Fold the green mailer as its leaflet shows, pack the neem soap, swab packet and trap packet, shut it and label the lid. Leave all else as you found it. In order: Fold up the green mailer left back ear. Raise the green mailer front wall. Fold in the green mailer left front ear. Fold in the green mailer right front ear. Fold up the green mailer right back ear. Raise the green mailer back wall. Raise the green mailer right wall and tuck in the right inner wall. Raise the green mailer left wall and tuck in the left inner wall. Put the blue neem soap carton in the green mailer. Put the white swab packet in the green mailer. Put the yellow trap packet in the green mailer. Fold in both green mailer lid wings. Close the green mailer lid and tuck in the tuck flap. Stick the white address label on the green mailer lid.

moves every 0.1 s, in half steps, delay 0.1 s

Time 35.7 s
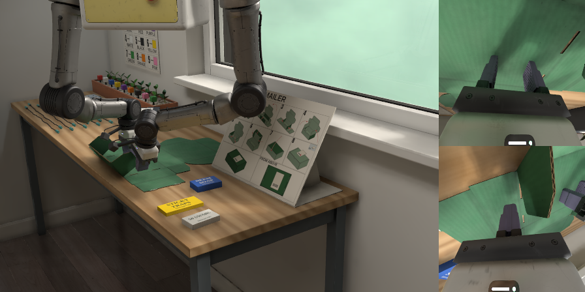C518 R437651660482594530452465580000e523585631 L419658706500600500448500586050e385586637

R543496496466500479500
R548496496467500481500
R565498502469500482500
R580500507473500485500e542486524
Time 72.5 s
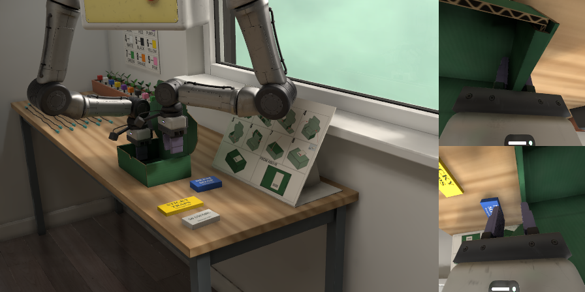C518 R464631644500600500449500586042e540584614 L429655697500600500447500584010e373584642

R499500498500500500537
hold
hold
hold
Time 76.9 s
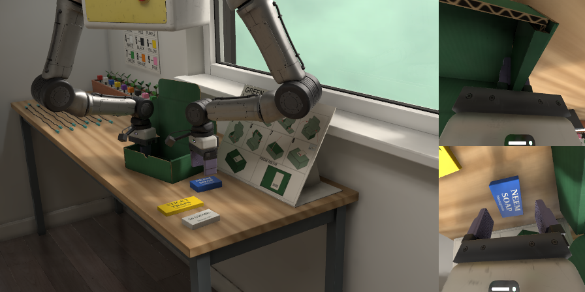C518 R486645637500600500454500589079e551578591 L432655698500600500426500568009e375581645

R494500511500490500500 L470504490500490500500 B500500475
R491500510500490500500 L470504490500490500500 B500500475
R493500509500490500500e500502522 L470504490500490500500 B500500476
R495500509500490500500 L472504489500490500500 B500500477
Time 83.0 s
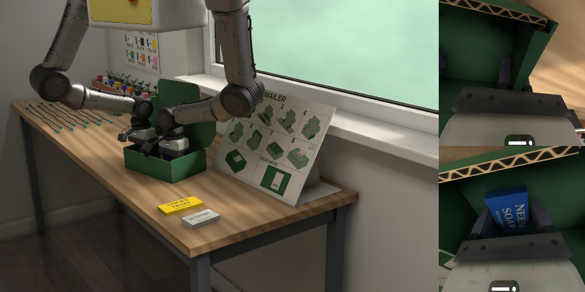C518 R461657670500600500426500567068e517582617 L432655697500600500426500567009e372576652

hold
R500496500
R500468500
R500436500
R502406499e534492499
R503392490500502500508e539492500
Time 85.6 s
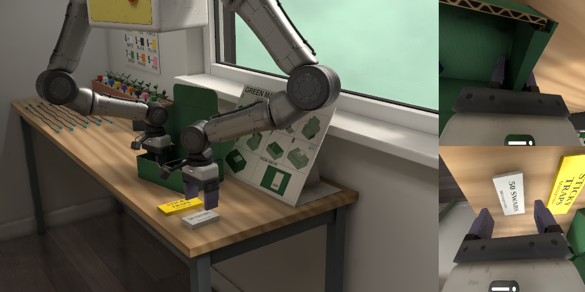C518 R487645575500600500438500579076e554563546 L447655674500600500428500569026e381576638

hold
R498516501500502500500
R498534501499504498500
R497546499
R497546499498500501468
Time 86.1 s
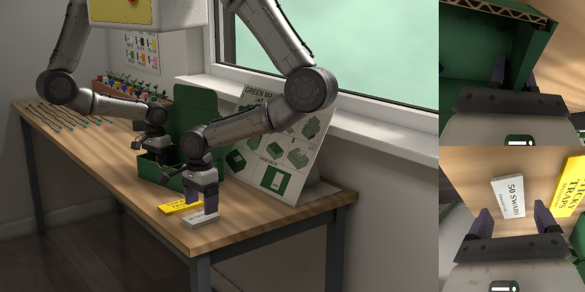C518 R486651575501600500440500580076e552565547 L447655674500600500428500569026e381576638

R500542500e491514516
R501534502500500500500e493512516
R501520502
hold
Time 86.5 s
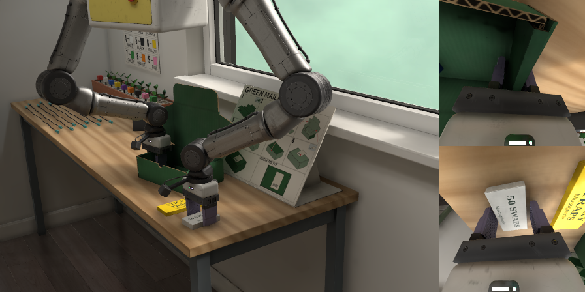C518 R486658576500600500439501580053e550568549 L446655674500600500428500569026e381576638

hold
hold
hold
R500478504500500500490 L500480500
R499452513500500500490 L500456500
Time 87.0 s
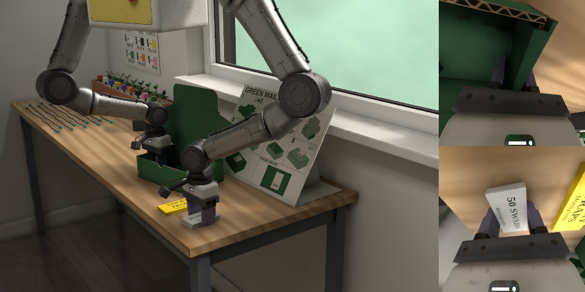C518 R486657576500600500439501580050e550567549 L446654674500600500428500569026e381576637

R497424525500500500490e520484496 L500424500
R495408536e522486502 L500404500497498499508
R492406561500498500500e514500518 L495396509487484499500
R489420586500496500500e503518542 L489402517474470499500
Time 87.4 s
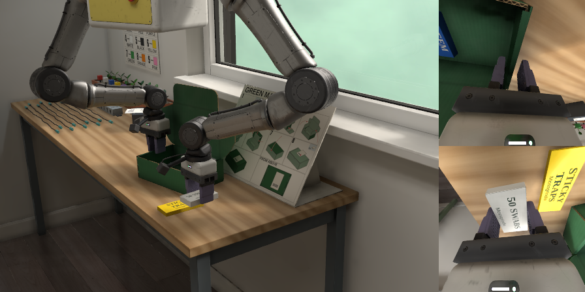C518 R485641581500600500439500579050e553565549 L446638674501600499427501568026e378574635

R483448616500494500500e491538575 L486420525464460501500
R482474636500492500500e481550600 L485440527458454502500
R481490643500490500500e475550611 L485452527455452500500
R480492641502490499500e472542616 L487454527455452500500e537522518
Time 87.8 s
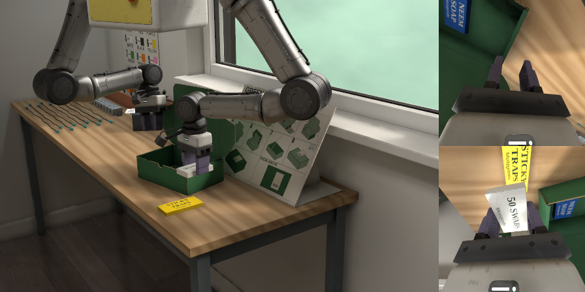C518 R482632609500600499435501576050e551574568 L443622680506595470409518537034e384576634

R480492641502490499500e469532618 L487454527455452500500e516518537
R479496639500490500504e468524616 L486456529455452500500e491512553
R480506630500490500500e466516606 L488454529455452500500e467506563
R485522609500492500500e468510588 L491452527457452500500e461500560
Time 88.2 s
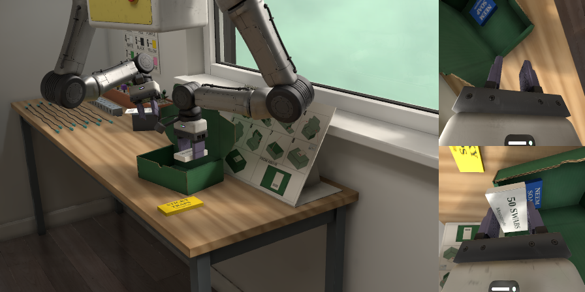C518 R477631638500600499429501571050e544579591 L440612685521582446403523497034e383579644

R490552568e472508550 L499452524457452500500e470498548
R496576527e477508518 L511450522455452500500e476496537
R501578502 L527446515455450500500e477496535
R501564497 L545444510457452500500e479494530
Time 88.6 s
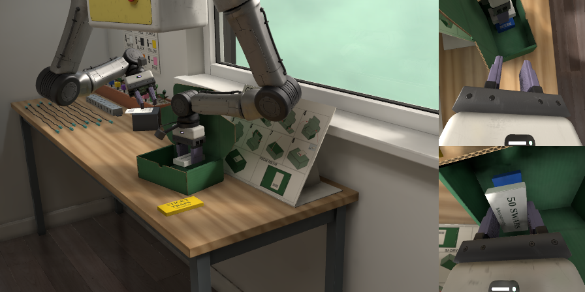C518 R476645647500600499428501570050e539581598 L442601690542563435411516457034e377578653

R501548497 L562444504459456499500e490498523
R499536498 L572446498463460499500e498500516
L564456494471468498500e498502512
R500506500 L547468494480476499500e494498511
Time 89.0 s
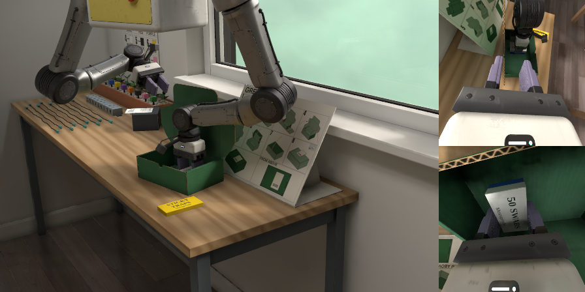C518 R476652647500600500428501570050e536582598 L455591690561546435427502432034e376578657

L525484497488486498500e494498507
L508494499
hold
hold
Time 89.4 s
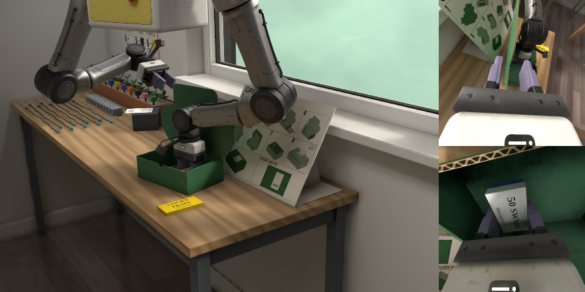C518 R476652647500600500428501570050e536582598 L458588690565542437431499428034e375578658

R500500500500498500514
hold
R500500500500500500500
hold
hold
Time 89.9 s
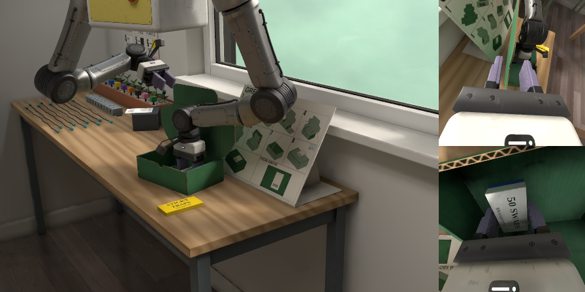C518 R476652647500600500428501569063e537582598 L458588690565542437431499428034e375578658

hold
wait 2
R500494500
R500466500
R501432497500500500515
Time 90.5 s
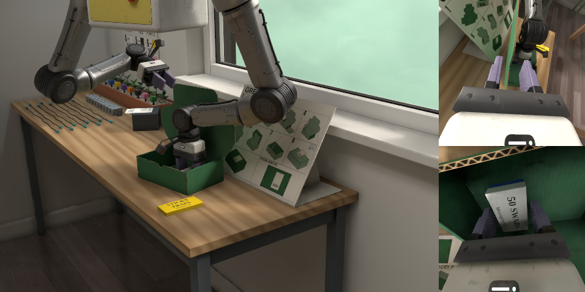C518 R476650646500600500428501569064e537581598 L458588690565542437431499428034e375578658

R500404483500504500500e525490488
R496398457500510500500e524492473
R489428412500518500500e515498434
R486470370500526500500e505502397
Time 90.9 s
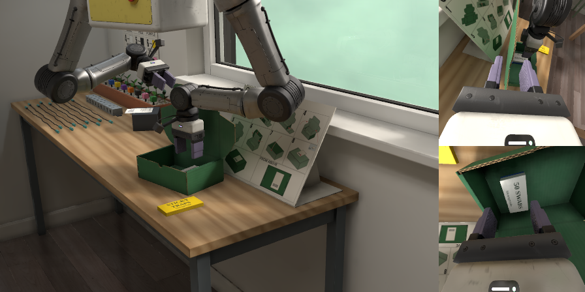C518 R475631638500600500433500574071e542580591 L458588690565542437431499428034e375578658

R483506352498528501500e499498382
R483526363498524501500e496492390
R485548386500514500500e494488412
R488560404
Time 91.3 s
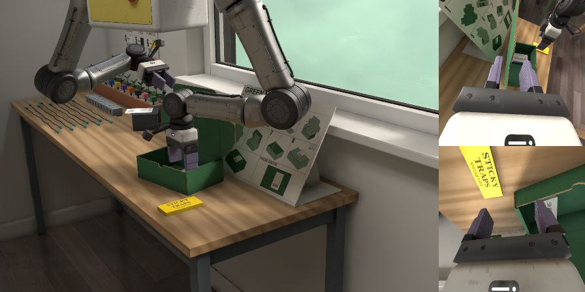C518 R472636610500600500446500584079e542579569 L458588690565542437431499428034e375578658

R492556426
R495544448
R496524474
R499508492
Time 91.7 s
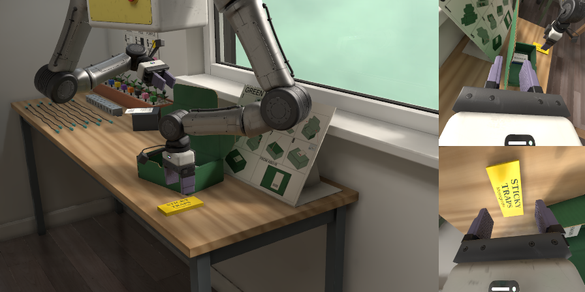C518 R471645599500600500446500584079e540578561 L458588690565542437431499428034e375578658

hold
hold
R499516496500502500500
R497534493
R497544493e490506508
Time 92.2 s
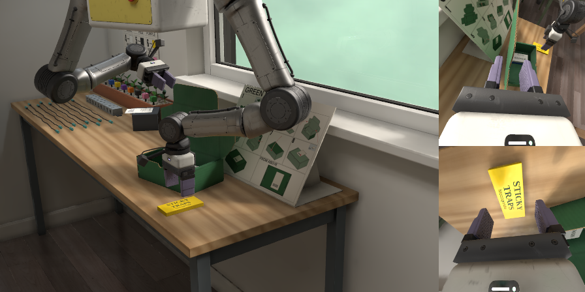C518 R471647598500600500446500584079e539578561 L458588690565542437431499428034e375578658

R500546496499500498469e492508512
R502544499e491508510
R500536500e490506506
R500520500e495502504
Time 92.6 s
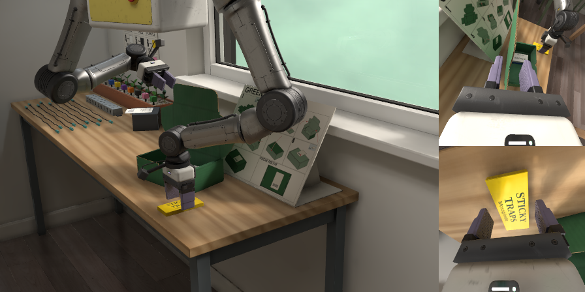C518 R470656597501600500446501584079e537579563 L458588690565542437431499428034e375578658

hold
R500500500
hold
hold
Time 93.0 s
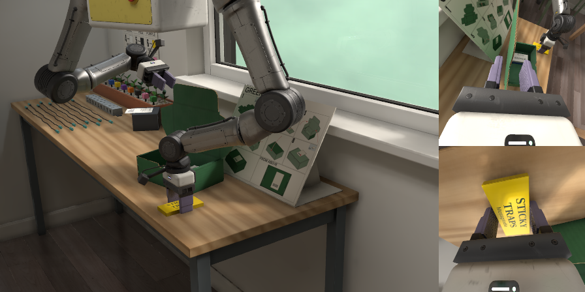C518 R470658597501600500446501584055e537580563 L458588690565542437431499428034e375578658

hold
R500474500501500502490
R500444500501500502490
R502412499500500500490e523486487
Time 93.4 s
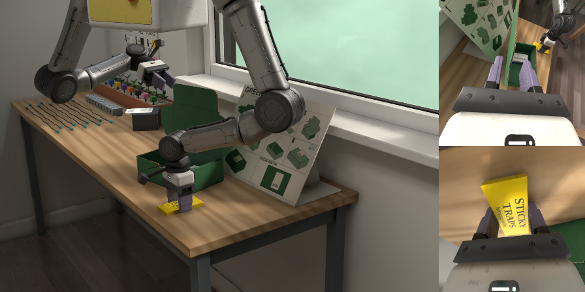C518 R470655597500600500446500584054e538578562 L458588690565542437431499428034e375578658

R500392504e520490492
R494392535499496498500e508502516
R489410571499492498500e491516549 L500500500
R482448612500488500500e477528589
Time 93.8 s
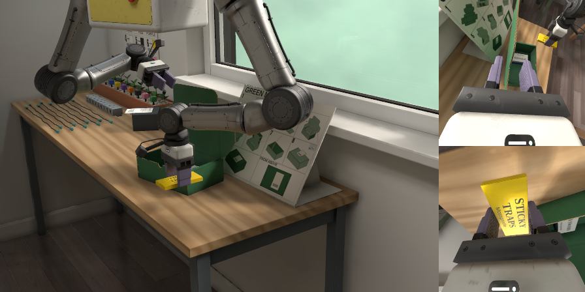C518 R470634601500600500445500583054e540578565 L459589690565542437431499428034e375578658

R478482640500486500500e467532614
R476498651500484500500e462528627
R476500651500484500500e460516627
R477500649500484500500e461506625
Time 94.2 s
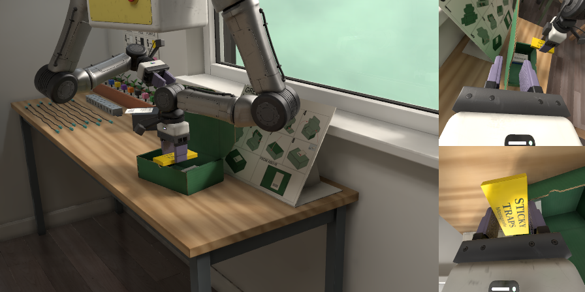C518 R465630630501600500437501577054e533584590 L458589690565542437431499428034e375578658

R478504646500484500504e459498619
R480522624501486502500e462494594
R485546594501490502500e466492567
R496576551e472498532
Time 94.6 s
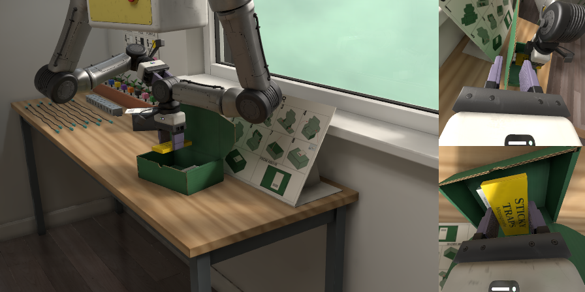C518 R460633658500600499429501570054e524583610 L458588690565542437431499428034e375578658

R504592520e478502509
R505590502e480506497
R504574499e482504498
R502556499
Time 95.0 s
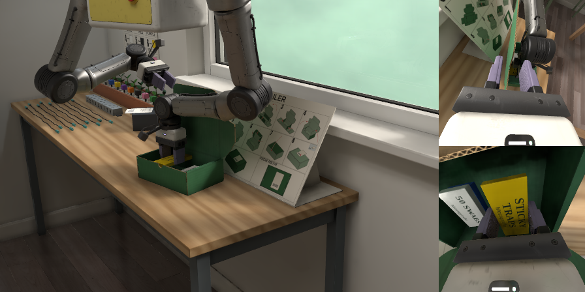C518 R461650663500600499428501570054e520583611 L459589690565542437431499428034e375578658

R502540499
R501522497
hold
hold
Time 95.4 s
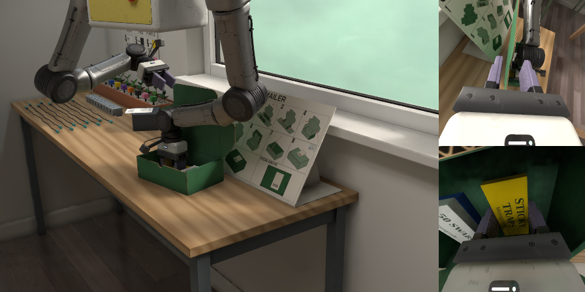C518 R461657663500600500428500570054e518584611 L458588690565542437431499428034e375578658

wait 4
R499502498
hold
hold
R499502498500500500514
hold
hold
hold
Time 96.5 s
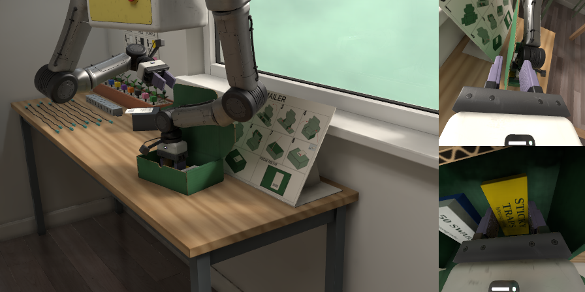C518 R461657662501600500428501569054e518584611 L458588690565542437431499428034e375578658

hold
hold
R501498502
hold
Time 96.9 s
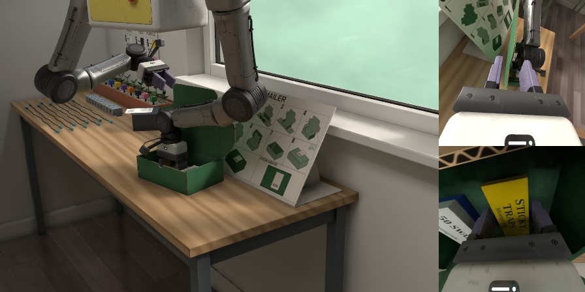C518 R461658662501600500428501569068e518584611 L458588690565542437431499428034e375578658

hold
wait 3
R500466500
R500428500
R501394497e535494501
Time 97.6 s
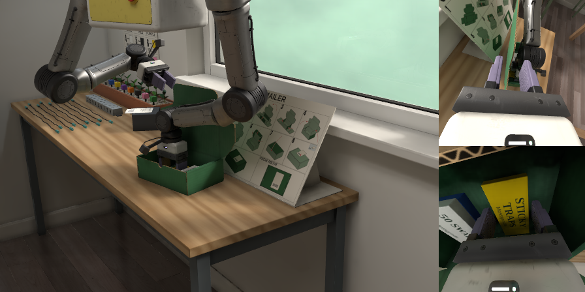C518 R460653662500600500428500569068e520584610 L458588690565542437431499428034e375578658

R508384488503498497471e539492502 L503502497
R529400452513490484500e552492480 L518510485
R549426410522484470500e563492452 L534522467501500502466
R566454378527484464500e570492432 L542526460
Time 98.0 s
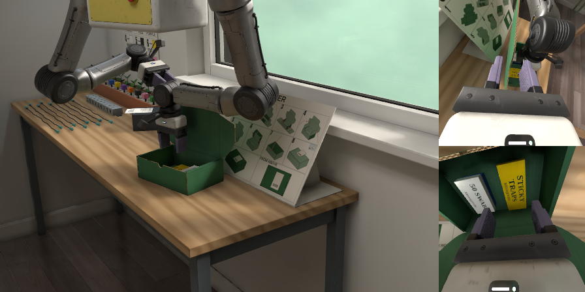C518 R464632657507600507425501566068e531582606 L461590688565542437431499428034e377579656

R573468373529488469500e574486420 L537524464
R577478384521508494500e587476393 L521514481
R579480396511532523500e597458370 L508504493
R573486418501546547500e596442366
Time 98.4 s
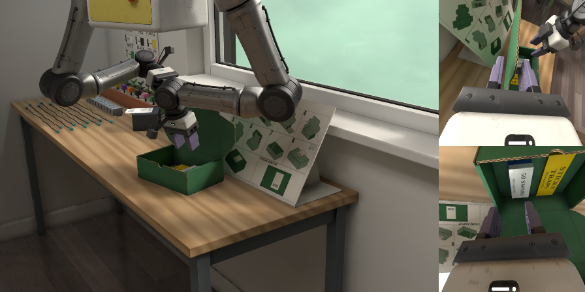C518 R479625632518595523425498566039e549577585 L467594682565543437431498428021e380580652

R560490440497552557500e585430377 L499500498503502497500
R552492456494552560500 L487502488519502482500
R549490459493552563500 L473506476537500464500
R546488458493552563500 L469510469546498454500
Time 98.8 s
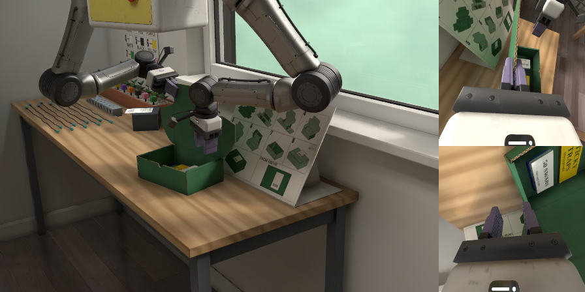C518 R492623620487597519459477588039e565561561 L465594681568542440431511429002e376577647

R547488460491552564500 L471514470550500452500e469458415
R549486466493552563500 L475516473549500451500
R549484472494550560500 L475518475548500453500
R542484486496542551500 L481520479546500454500
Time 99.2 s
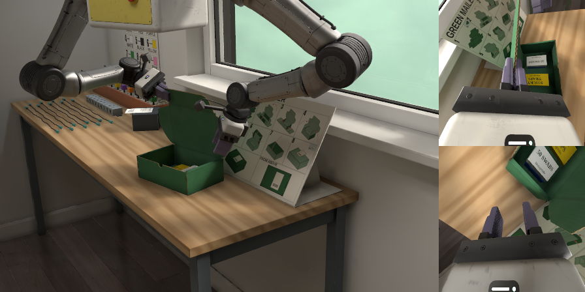C518 R502620612453585525506475597039e574542546 L460595675582535454443556440002e371568631

R533486502498534539500 L488520485546500454500e505478453
R527486509498530533500e529462514 L492520490545500456500e514486460
R525484509499528530500e534462527 L492522490545500456500
R527482524499526526500e529472530 L495522493545500456500
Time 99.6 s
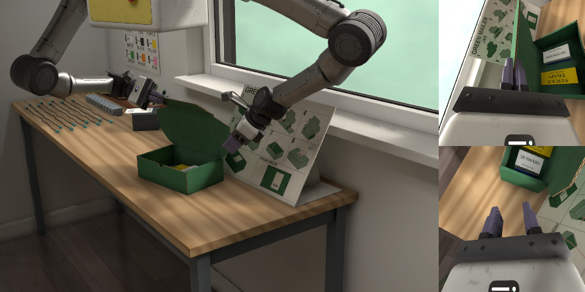C518 R508617612439570537536483592039e580533547 L456599671591521464466587465002e372564623

R524482540500524522500e512490515 L499524496547498456500e536510482
R519480548500524522500e493508492 L499524498546498454500e544518485
R519474559502526521500 L503528501554500447500e548528501
R520470574502528523500 L508532503567500435500e552540523
